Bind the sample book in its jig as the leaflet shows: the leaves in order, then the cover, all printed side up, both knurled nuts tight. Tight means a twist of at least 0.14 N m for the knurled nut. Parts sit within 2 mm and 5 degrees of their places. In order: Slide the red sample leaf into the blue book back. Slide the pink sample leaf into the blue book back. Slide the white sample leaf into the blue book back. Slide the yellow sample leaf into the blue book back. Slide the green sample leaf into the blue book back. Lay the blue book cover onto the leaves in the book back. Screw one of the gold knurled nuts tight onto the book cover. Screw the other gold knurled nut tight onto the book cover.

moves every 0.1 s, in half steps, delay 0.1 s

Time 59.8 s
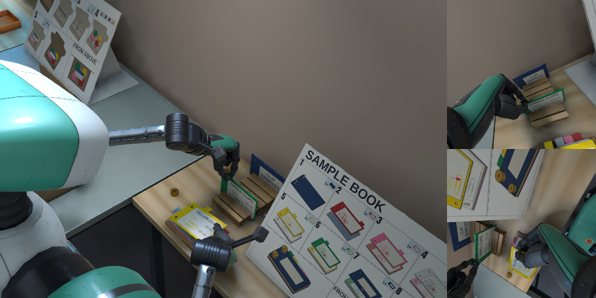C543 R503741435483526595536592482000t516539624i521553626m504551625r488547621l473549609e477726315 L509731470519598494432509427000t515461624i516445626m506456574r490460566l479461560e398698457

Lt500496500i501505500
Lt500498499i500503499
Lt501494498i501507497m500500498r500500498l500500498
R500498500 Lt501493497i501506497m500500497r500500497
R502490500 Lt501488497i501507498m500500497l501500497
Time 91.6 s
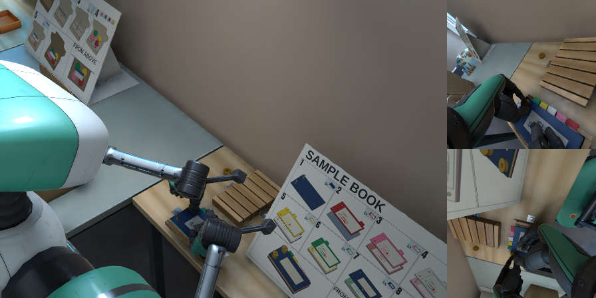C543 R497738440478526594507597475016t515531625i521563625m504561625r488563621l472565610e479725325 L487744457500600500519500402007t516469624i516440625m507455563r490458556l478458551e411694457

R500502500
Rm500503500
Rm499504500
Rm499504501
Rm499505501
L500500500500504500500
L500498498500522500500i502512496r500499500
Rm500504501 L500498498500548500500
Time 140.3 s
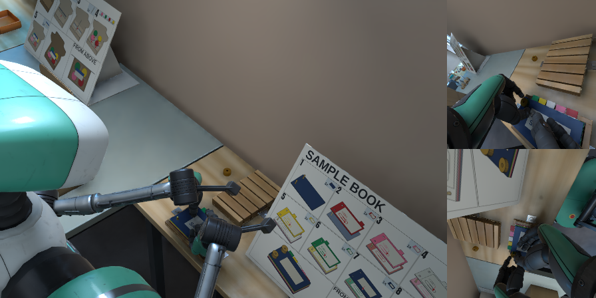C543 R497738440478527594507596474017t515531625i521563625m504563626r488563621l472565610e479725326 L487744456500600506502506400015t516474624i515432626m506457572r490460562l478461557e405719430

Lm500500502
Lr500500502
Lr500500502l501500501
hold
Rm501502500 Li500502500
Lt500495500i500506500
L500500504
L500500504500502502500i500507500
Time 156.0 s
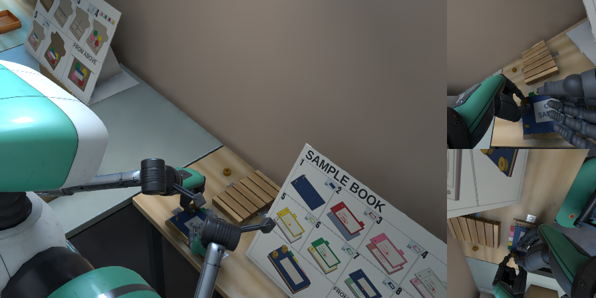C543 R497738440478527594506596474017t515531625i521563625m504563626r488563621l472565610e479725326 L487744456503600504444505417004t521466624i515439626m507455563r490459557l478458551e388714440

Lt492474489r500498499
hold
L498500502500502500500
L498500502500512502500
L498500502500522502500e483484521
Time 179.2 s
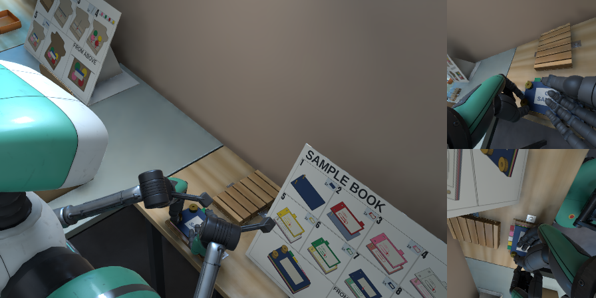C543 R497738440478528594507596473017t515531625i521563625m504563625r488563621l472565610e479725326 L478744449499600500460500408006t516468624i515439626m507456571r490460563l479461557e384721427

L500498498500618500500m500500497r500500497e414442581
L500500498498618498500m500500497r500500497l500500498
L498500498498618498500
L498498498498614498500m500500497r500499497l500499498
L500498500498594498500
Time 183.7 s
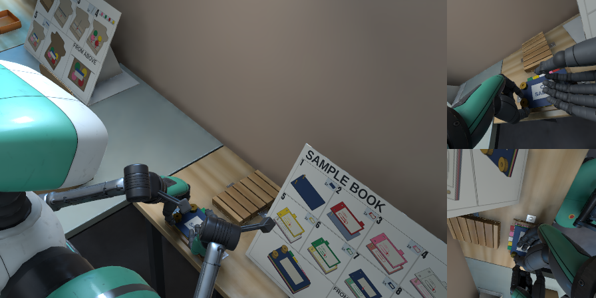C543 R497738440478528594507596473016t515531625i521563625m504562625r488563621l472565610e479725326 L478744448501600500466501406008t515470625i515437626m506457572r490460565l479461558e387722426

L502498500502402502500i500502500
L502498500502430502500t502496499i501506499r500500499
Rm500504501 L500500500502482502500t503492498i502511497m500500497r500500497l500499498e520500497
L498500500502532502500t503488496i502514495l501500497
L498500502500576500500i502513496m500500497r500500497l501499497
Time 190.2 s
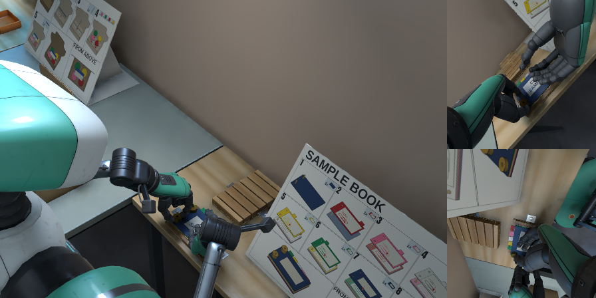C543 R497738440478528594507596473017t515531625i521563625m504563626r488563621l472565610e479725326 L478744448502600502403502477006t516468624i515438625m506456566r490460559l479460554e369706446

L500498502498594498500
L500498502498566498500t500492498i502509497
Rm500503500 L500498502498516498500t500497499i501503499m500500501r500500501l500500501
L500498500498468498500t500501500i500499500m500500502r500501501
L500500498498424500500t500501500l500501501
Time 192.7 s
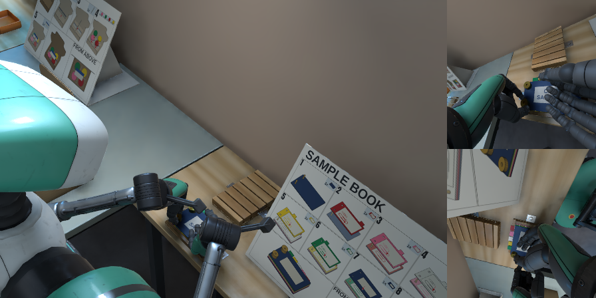C543 R497738440478528594507596473017t515531625i521563625m504563625r488563621l472565610e479725326 L478744449501600504451504413006t516469624i515439626m507456566r490459558l479460553e383720430

L500500498498618500500e408430585
L500500498498618498500m500499498r500499499l500499499
L498500498498618498500
L498500500498614498500
L500498502498594498500m500500499r500498499l500499500
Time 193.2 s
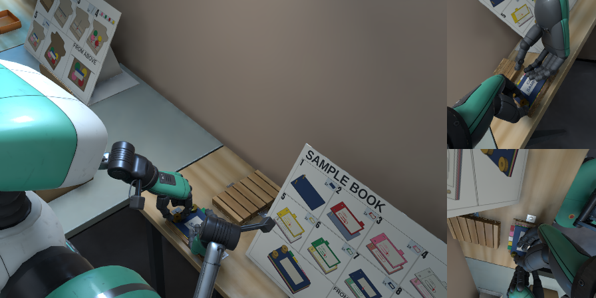C543 R497738440478528594507596473017t515531625i521563625m504563625r488563621l472565610e479725326 L478744448503600502400503497006t515468624i515438626m507455563r490459557l478459551e368701450

L500498502496566498500t501493498i502510497r500499499
L500498500498516498500t500498499i501503499r499500500
Rm500503500 L500500500498468500500t499500500i500499500m500500501r500501501l500501500
L500500498498426500500t499501500i499498500
L500500498500400500500t500502500i499498500e498556446
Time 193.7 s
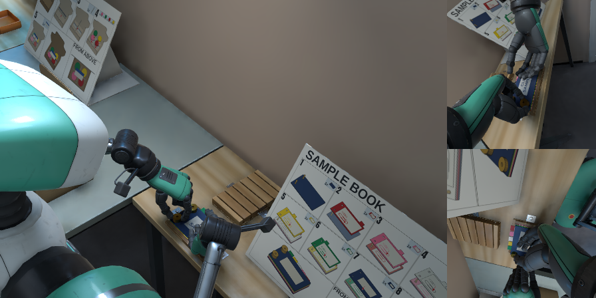C543 R497738440478528594507596473017t515531625i521563625m504563625r488563621l472565610e479725326 L478744448504600500400504500009t514470624i515436626m507455563r490458557l478459551e368699451

Rm500503501 L502500500500386500500t501502500i500498500
L502498502500380500500t501503500i500497500
L502498502502380498500t500501500
L502498502502380500500t500499500i500505499m499501511r500501509l501502508
L502498502502378500500t500496500i500508499
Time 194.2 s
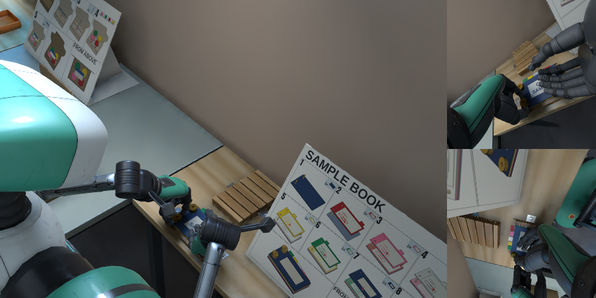C543 R497738440478528594507596473017t515531625i521563625m504563625r488563621l472565610e479725326 L478745448503600502446503416012t515472624i515433626m507456566r490459559l478460553e380718432

L502498502502382500500l501501507e618536430
Rm499503501 L502498500502400502500t500497501i500501500
L502498500502426502500t501500500i501503499
L500498500502476502500t502495499i501507498m500500499r500500499l500500499
Rm500503500 L498500500502526500500t502491497i501511497m500500497r500500497l500500497
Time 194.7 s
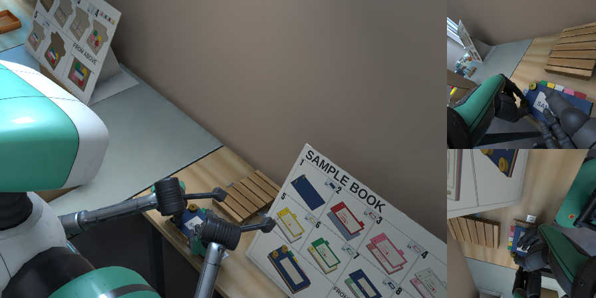C543 R497738440478528594507596473017t515531625i521563625m504563626r488563621l472565610e479725326 L478744448499600504512504401008t514470624i516438626m506456574r490459566l479461559e400723419

L498500500500572500500t502489497i502512496l501500497
L498498500500600500500t501489497i502512497m500500497r500500497l501499497
L498498500502614500500i502512496m500500497r500500497l501499497e390462571
L500498500502618500500m500500497
L498498500500618500500t499490497m500500497r500500497l500500498
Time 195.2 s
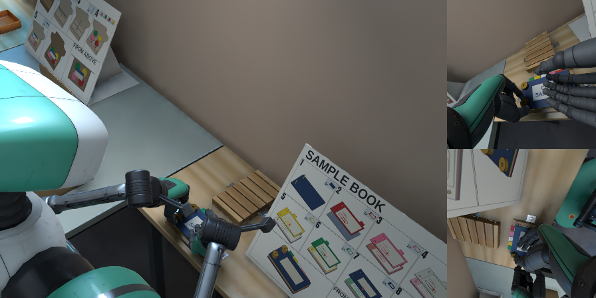C543 R497738440478528594507596473017t515531625i521563625m504563625r488563621l472565610e479725326 L478745449502600504435504424006t516469624i516439625m506456570r490459561l479460555e378717434

L498498498498618500500m500500497l500500498
L498498498498616498500m500500497r500499497l500500498
L498498500498612498500
L500498502498594498500i502513496m500500497r500499498l500499499
L500498502496572498500t501493498i502511497
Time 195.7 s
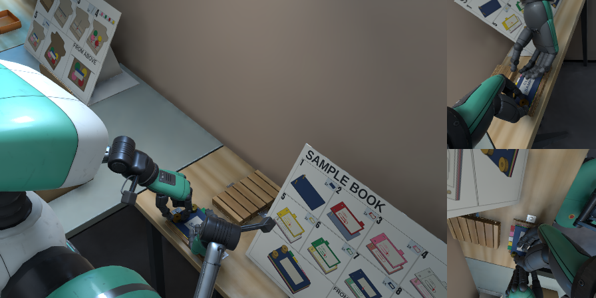C543 R497738440478528594507596473017t515531625i521563625m504563625r488563621l472565610e479725326 L478745448504600501400504503006t515468624i515438626m506456566r490459558l479460552e368702450

L500498502496526498500t500497499i501505499m500500499
L500498500498476498500t499500500i500499500m500500502r500500501l500501501
L500500498500432500500t499501500i499498500
L500500498500406500500t500501500i499498500
Rm500503501 L502498500500390500500t501502500i500498500
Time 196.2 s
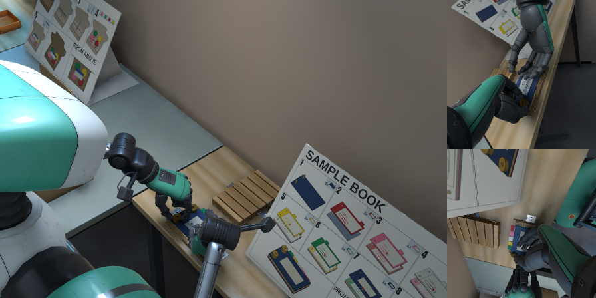C543 R497738440478528594507596473017t515531625i521563625m504563625r488563621l472565610e479725326 L478745448504600500400504495009t514470624i515436626m506456566r490459558l478460553e368699452

L502498502500382498500t501503500i500498500
L502496504502378498500t500502500i500498499
L502498502502378500500t500499500i500503499m500501508r500501507l501501505
Rm500503500 L502498502502380502500t500496501i500506500r500501508l501501507
L502498500502382502500t500496500i500504500l500500506
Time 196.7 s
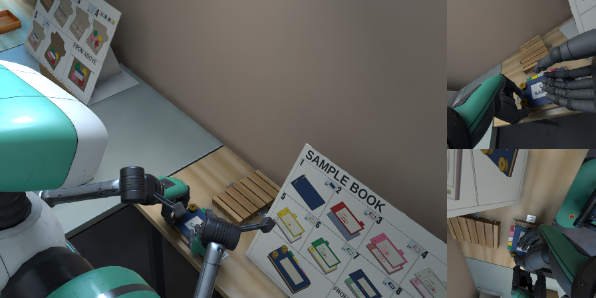C543 R497738440478528594507596473017t515531625i521563625m504563626r488563621l472565610e479725326 L478745448502600503461504408009t515470624i515436625m506457572r491460564l479462557e385720429

L502498498502396502500t500496500i500505500e606522441
L504498498502420500500t501497499
L502498500502450500500t502493498i501508497m500500498r500500499l500500499
Lt503489497i502512496m500500497r500500497l501500497
L500500500500494502500t503489497i502513496m500500497
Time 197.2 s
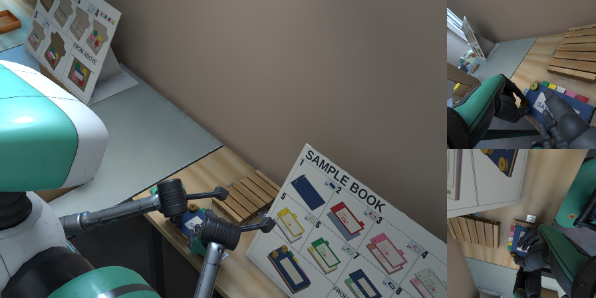C543 R497738440478528594507596473017t515531625i521563625m504563625r488563621l472565610e479725326 L478744448500600505519505402006t514468624i515438625m506456573r491460565l479461559e402723419

Lm500500497r500500497l501499497
L502498500t502489497m500500497r499500497l501500497
L502498500500516500500t502483495i503517494m500500497
L500498500500540500500t502482494i503518493m500500497r500500497l500500498
L498498500500570500500t502482494i503519493m500500497l500500498
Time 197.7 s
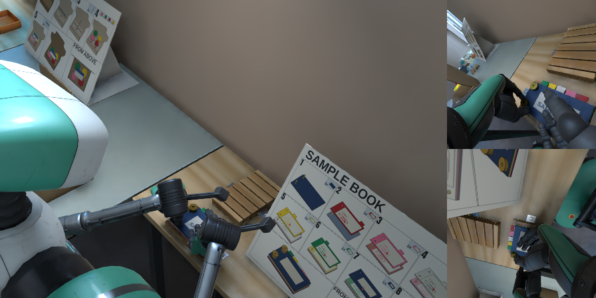C543 R497738440478528594507596473017t515531625i521563625m504563625r488563621l472565610e479725326 L478744448499600505507505400005t515467624i515438626m507456568r490460560l479461554e399723421

L498498502500596500500m500500497r500499497l500500498
L500498500502612500500m500500497l500499498
L500498500502616500500m500500497r500499498
L498498498500596498500i503519493r500499498e416446569
L500496498498566498500
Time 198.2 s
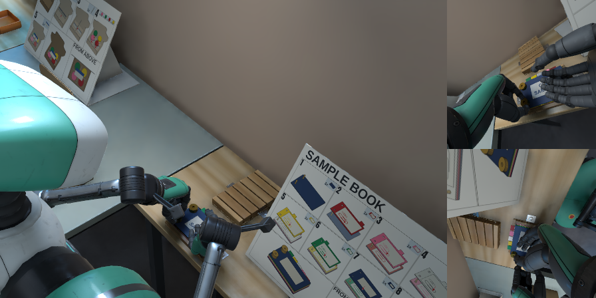C543 R497738440478528594507596473017t515531625i521563625m504563625r488563621l472565610e479725326 L478744449503600504427505432005t516467624i515438625m507456564r490459557l479460552e375715436

L500498500498546498500m500499499r499499499l500499499
L500498500498540498500
L500498500500538498500
L500498500500540500500
L500500498500560500500
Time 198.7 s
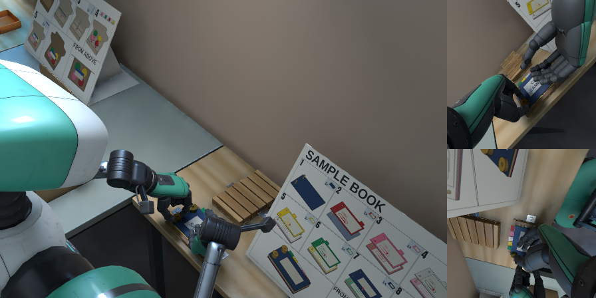C543 R497738440478528594507596473017t515531625i521563625m504563625r488563621l472565610e479725326 L478744449505600503407505463006t515467624i515438626m507455563r490458556l478459551e369707444

L500500498498586502500
L500498500498592500500
Rm500503501 L500498500498576498500t502484495r500499500
L500498500498534498500t501492498i502509497
L500498498498486500500t499500500i500499500r500501500
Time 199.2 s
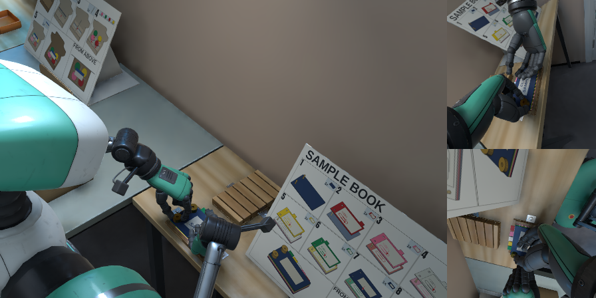C543 R497738440478528593507596473017t515531625i521563625m504563625r488563621l472565610e479725326 L478744449505600499403505523006t515468624i515438625m507455563r490457556l478459551e369697454

L498500498500442500500t500501500r500501500
L500500496500410500500t500501500i500499500
L502500498500392500500t501502500i500499500
L502498502500382498500t501503500i500498500
L500498504502380498500t500503500i499497500
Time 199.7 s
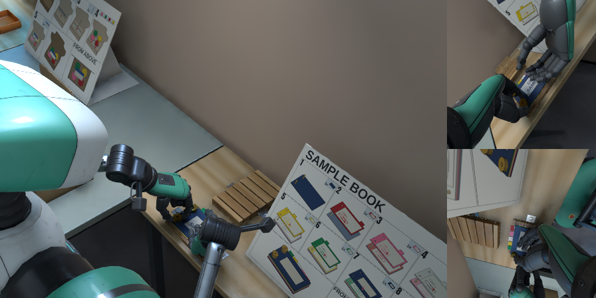C543 R497738440478528594507596473017t515531625i521563625m504563626r488563621l472565610e479725326 L478745448504600502412505452011t515470624i515435626m507455563r490458556l478459551e370708443

L500498504502378500500t500503500m500500502r500501502l500501501
Rm499503500 L502498502502378500500t500494500i500507500m499501511r500502510l501502509
L502498500502378500500t501494500i501507500
L502498500502392502500i501508499r500500507
L502498500502414502500t501498499m500500503
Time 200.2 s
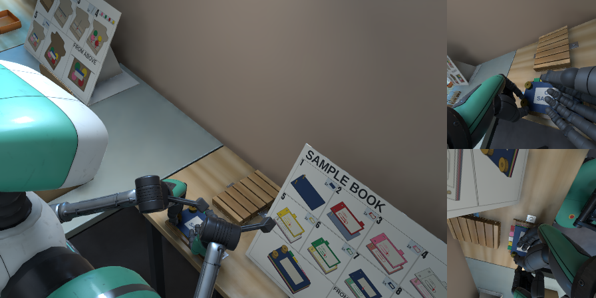C543 R497738440478528594507596473017t515531625i521563625m504563625r488563621l472565610e479725326 L478744448502600505486505401007t514469625i515437626m506456573r490460565l479461559e389722426

L500498500t502491498i502510497m501500500r500500499l500500499
L498498500502506500500t503484495i503517494m500500497r500500497l500500497
Rm500504501 L498498500500554500500t503480493i503521492
L498500502500590500500m500500497r500500497l501500497
L498498502500608500500m500500497r500500497e392470569
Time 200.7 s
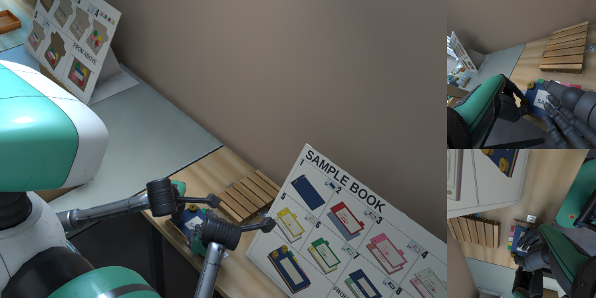C543 R497738440478528594507596473017t515531625i521563625m504563625r488563621l472565610e479725326 L478744448501600505479505402005t516468624i515439626m506456571r490460563l479461557e391722424

L498498500502616500500m500500497l501499498
L498498500500618500500m500500497r500500497l500500498
L498498500500618500500
Rm500503501 L498498500498616500500t500482494m500500497r500499497l500500498
L498498500498614498500
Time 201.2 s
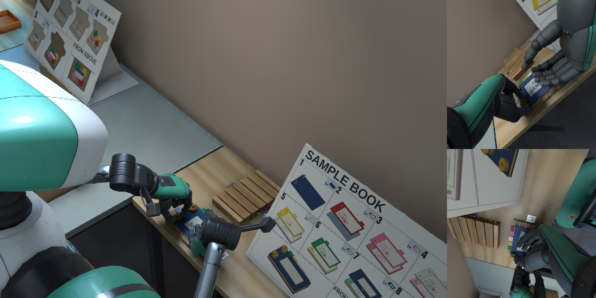C543 R497738440478528594507596473017t515531625i521563625m504563625r488563621l472565610e479725326 L478745448503600503405504468005t515467624i515439626m506456567r490460559l479460554e369707445

L498498500496602498500
L500498502498582498500m500500497r500499498l500499498
L500498502498544498500t501490497i502512496m500500499r500500499l500500499
L500498500498494500500t500499500i500501500m500500501r500500501l500500501
Rm500503500 L500500498498450500500t500501500i500499500
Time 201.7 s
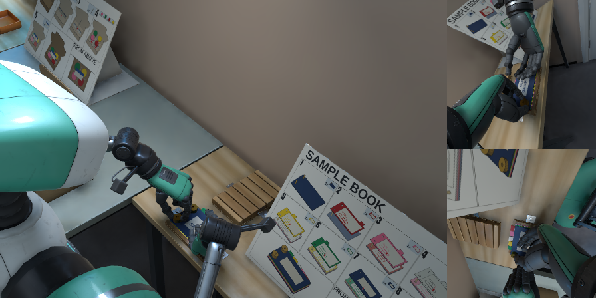C543 R497738440478528594507596473017t515531625i521563625m504563626r488563621l472565610e479725326 L478744448505600499402505520006t515468624i515438626m506456565r490459557l478460552e369697454

L500500498500416500500t500501500i500499500r500500501
L500500500500394500500t501502500i500498500
L502498502500384498500t501502500
L502498504500380498500t500504500i499496499m500500502r500500502l500500502
L502498502502380500500t500503500m500502504
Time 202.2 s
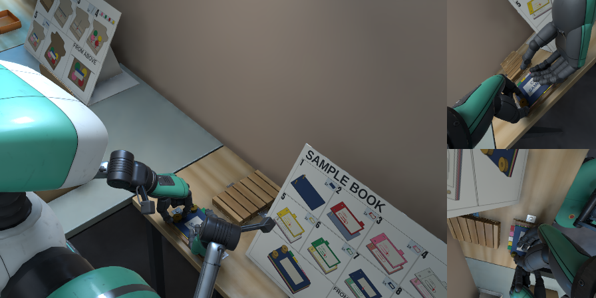C543 R497738440478528594507596473017t515531625i521563625m504563625r488563621l472565610e479725326 L478744448504600502422505438011t515471624i515434626m506456566r490459559l478460554e373712439

L502498502502378502500t500494500i500507500m500501508r500501507l501501506
L502498502502380502500t501494500i501505500
L502498500502388500500i501507500e612528435
L502498498502410500500t501500500i501505500l500500501
L502498500502436502500t501493498i501509498
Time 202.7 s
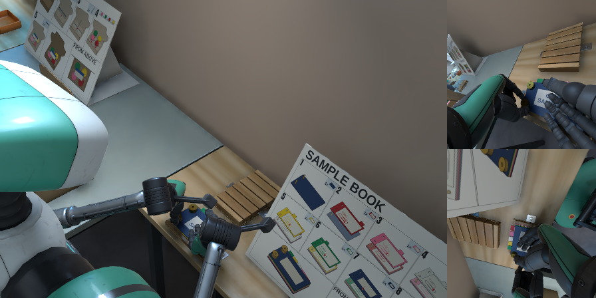C543 R497738440478528594507596473017t515531625i521563625m504563625r488563621l472565610e479725326 L478744448501600505505505400007t514469625i515437626m507457574r490460566l479461560e398723421

L500500500500468502500t502486496i502516495m500500497r500500498l500500498
L500500500500488502500t503479493i503521491r500500497
Lm500500497l501500497
Li503519492m500500497r500500497
L500498500500508500500m500500497r500500497l501499497
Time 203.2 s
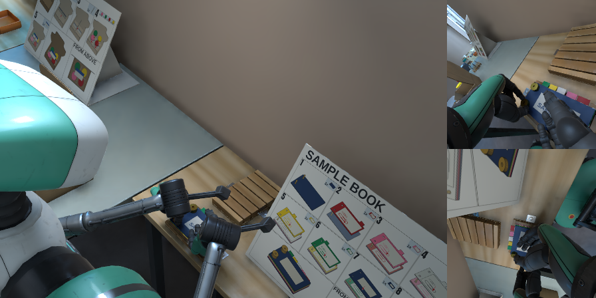C543 R497738440478528594507596473017t515531625i521563625m504563625r488563621l472565610e479725326 L478744448499600505519505402005t515468624i515439626m507457571r491460563l479461557e402723419

L500498500500530500500m500500497
L500500500500558500500t502481494m500500497r500500497l500500498
L500500500500586500500m500500497l500500498
L498498500500606500500m500500497r500499497l500500498
L498498500500616500500
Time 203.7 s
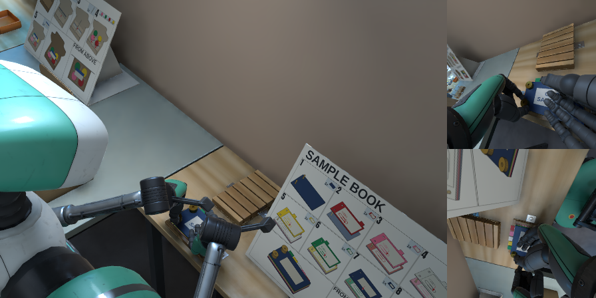C543 R497738440478528594507596473017t515531625i521563625m504563625r488563621l472565610e479725326 L478744448501600505464505407005t516468624i515439626m507456566r491460558l479460553e386721427

L498498500500618498500m500500497l500499498e394440581
L500500500500618498500
L500500498498618498500m500499498r499499499
L500500498498614500500
L498498500498606500500
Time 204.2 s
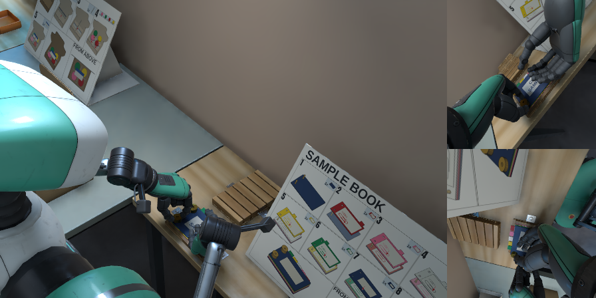C543 R497738440478528594507596473017t515531625i521563625m504563625r488563621l472565610e479725326 L478744448504600502404504474005t514467624i515438626m507456563r490459557l479459551e369707444

L500498502498586498500r500498499l500499500
L500498502496554498500t501488497i502514496r500499500
L500498500498506498500t500497499i500503499r500501500l500501500
L500500498498458500500t499500500i500499500r500501500l500501500
L500500498498420500500t500501500i500499500
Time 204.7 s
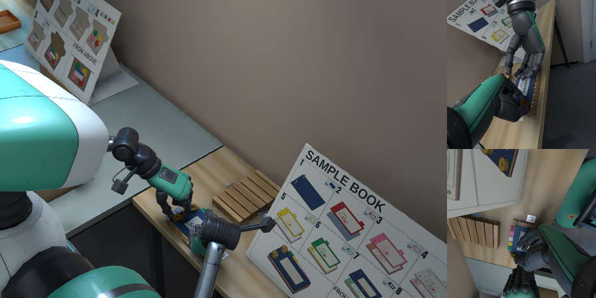C543 R497738440478528594507596473017t515531625i521563625m504563625r488563621l472565610e479725326 L478744448505600500401505512007t514468624i515437626m507455563r490459556l478459551e368698453

L500500498500398500500t501502500i500499500
L502498500502386498500t501502500i500498500
L502498504502380498500t501505499i500496499m500500502r500501502l501500502
L502498504502378498500t501504500m500503504r500501504l501502503
L502498502500378500500t501495500i501506500m499501511r500501509l501502508
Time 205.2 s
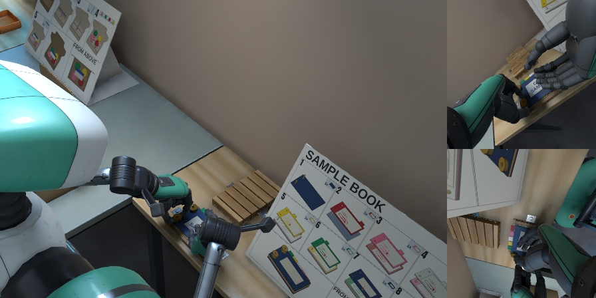C543 R497738440478528594507596473017t515531625i521563625m504563625r488563621l472565610e479725326 L478744448504600503433505426014t515473624i515432625m507456565r490460558l479460553e376715436

L502498502500378502500t500495500i500505500l500501507
L502498502502384502500t500495500i500505500
L502498500502406502500t500500499i500506500
L502498500502436502500t501495499i500505499
L500500500502486502500t502488497i502513496m500500498r500499498l501500498
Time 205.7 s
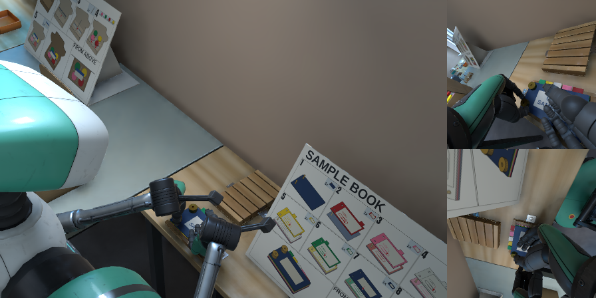C543 R497738440478528594507596473017t515531625i521563625m504563625r488563621l472565610e479725326 L478744448500600504511505401008t514470624i515438626m506456574r490460566l478461560e400723420

L498500500502534500500t503481494i503518492m500500497r500500497
L498500502502578500500t503484495i503516494l501500497
L498500502500604500500t501490497i501510497m500500497r500500497l501500497
L498498500500616500500t500489497i502511497m500500497r500500497e388458575
L500498500500618500500t500487496i502513495m500500497r500500497l500500498
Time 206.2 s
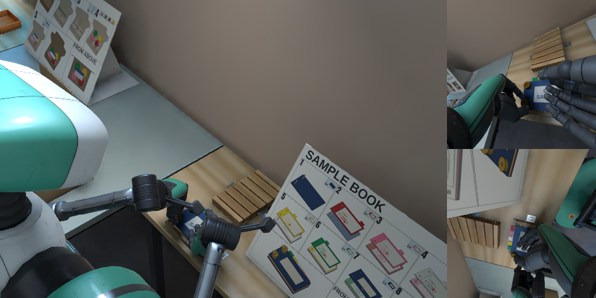C543 R497738440478528594507596473017t515531625i521563625m504563625r488563621l472565610e479725326 L478744448502600505449505414006t516468624i515438626m506456570r490460561l479461556e382719430

L500500500500618500500t500486495i503516494m500500497r500500497l500500498
L500500498498618498500t500484495i503518494m500500497l500500498
L498498498498616498500t500483494i503519493m500500497r500499497l500499498
L498498500498608498500m500500497l500499498
L500498502498590498500t502484495m500500497
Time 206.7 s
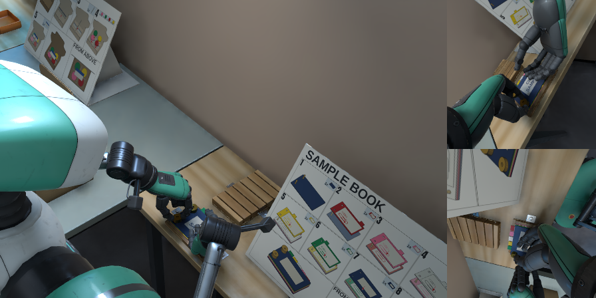C543 R497738440478528594507596473017t515531625i521563625m504563625r488563621l472565610e479725326 L478745448504600501400504498005t514467624i515438625m506456565r491459557l479460553e368700450

L500498504498564498500t502488496i503515495
L500498502498516498500t501496499i501505499m500500501
L500498500498466500500t499500500i500499500r500500501l500500501
L500500498498426500500t499501500i499498500
L502500498500402500500t500501500i500498500m500500501
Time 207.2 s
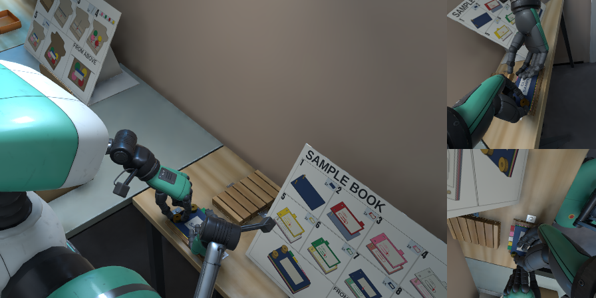C543 R497738440478528594507596473017t515531625i521563625m504563625r488563621l472565610e479725326 L478744448505600500400505500008t514469624i515436626m506456565r491459558l478460553e367699452

L502498500500388498500t501502500i500498500
L502498502502380498500t501503500i500498500
L502498504502378500500t500502500
L504498502502380500500t501498500i500504499m500500509r499501508l500501507
L504498502502380500500t500496500i500507499
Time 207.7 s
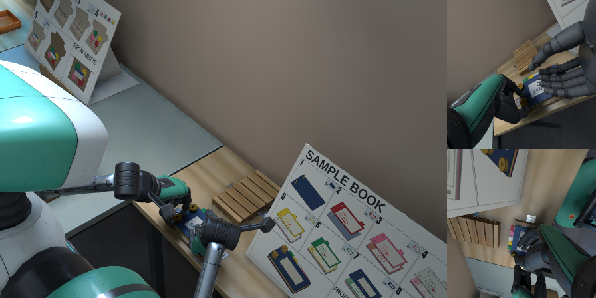C543 R497738440478528594507596473017t515531625i521563625m504563625r488563621l472565610e479725326 L478745448503600503438505422012t515471624i515433626m506456566r491459558l478460553e375715437

L502498500502382500500i500506500m500500507e618536428
L502498498502400502500t500501500i500504500
L502498500502424502500t501497499i500503499
L500498502500456502500t502490497i502510496m500500498r500499498l501500498
Lt503483495i503516494m500500497r500500497
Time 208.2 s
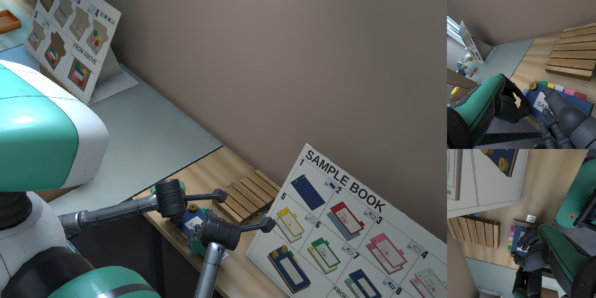C543 R497738440478528594507596473017t515531625i521563625m504563625r488563621l472565610e479725326 L478744448499600505517505402007t514469624i515438625m506456574r490460565l478461559e402723419

Rm500503501 L500498500t503482495i503517494m500500497l501499497
Lm500500497r500500497
Lm500500497r500500497l501499497
Li502517494m500500497
L500498500500510500500m500500497r500500497l500500498
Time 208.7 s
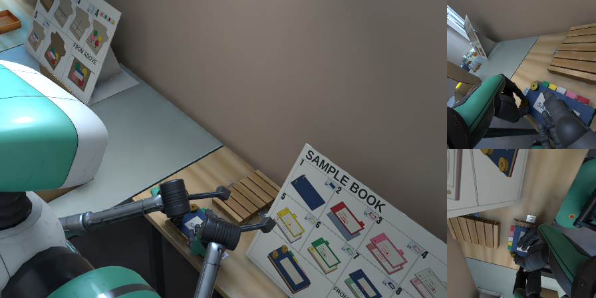C543 R497738440478528594507596473017t515531625i521563625m504563626r488563621l472565610e479725326 L478744448499600505519505402006t515468624i516439625m506456569r490460561l479460555e402723419

L500498500500532500500m500500497l500500498
L498498500502560500500m500500497r500499497l500500498
L498498500502590500500
Rm500502500 L498500500500594500500t500484494m500500497r500499498l500499498
L498498500500574498500
